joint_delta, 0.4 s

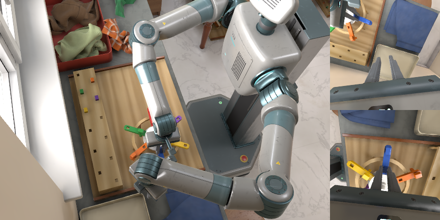R joints 96 -13 -106 83 -82 74 7, 494 216 118, 0 0 -100, 100 -6 0, 15. L joints 123 54 -121 94 108 -85 60, 611 406 289, 0 0 -100, -43 90 0, 28. Torso joints 654. Base. Camera 717 677 1465, -20 -42 -89, -95 29 7

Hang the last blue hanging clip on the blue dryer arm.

R498500498501497498501485 B500500500
